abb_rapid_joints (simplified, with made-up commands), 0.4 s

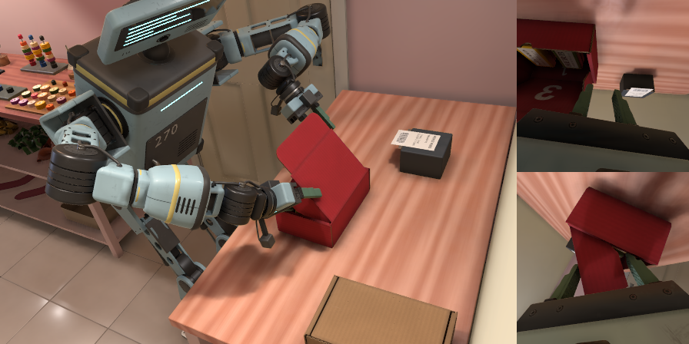R joints 139 37 -133 96 2 25 45, 574 -85 971, 20 82 -54, -79 -19 -59, 81. L joints 126 45 -97 132 50 -83 83, 512 155 1006, 70 -3 -71, 12 99 8, 36. Torso joints 406. Base. Camera 1042 -756 1672, -53 61 -59, 81 56 -15
T_ROB_R: MoveAbsJ [139.2,37.3,-133.0,96.1,2.4,24.8,45.4], v10, fine, tool0;
T_ROB_R: g_MoveTo 80.7;
T_ROB_L: MoveAbsJ [125.8,44.8,-96.7,132.0,49.7,-82.7,82.8], v10, fine, tool0;
T_ROB_L: g_MoveTo 35.8;
Set_torso [406.3];
Set_base [0.0,0.0,0.0];

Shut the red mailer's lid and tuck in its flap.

T_ROB_R: MoveAbsJ [139.3,37.4,-133.3,96.1,2.1,25.0,45.6], v10, fine, tool0;
T_ROB_R: g_MoveTo 80.6;
T_ROB_L: MoveAbsJ [139.6,45.0,-96.4,115.6,78.7,-75.4,32.4], v300, fine, tool0;
T_ROB_L: g_MoveTo 55.5;
Set_base [-0.1,0.1,0.0];
